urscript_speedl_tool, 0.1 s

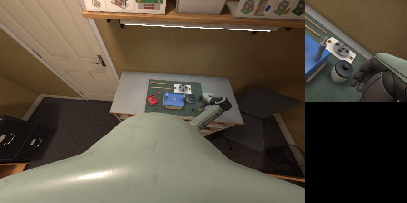R 413 777 399, -1 100 0, 9 0 100, 33, tips 19 29 149, 30 81 150, 8 80 150, -13 48 79. Camera 915, 0 88 47, 100 0 0

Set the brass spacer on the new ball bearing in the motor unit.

speedl(in_tool([-0.096, -0.024, 0.188, 0.00, 0.00, 0.00]), a=5)
rq_move(191)
set_thumb([0.000, -0.008, 0.010])
set_index([0.000, 0.028, 0.010])
set_middle([0.000, 0.024, 0.010])
set_ring([0.000, 0.000, 0.030])
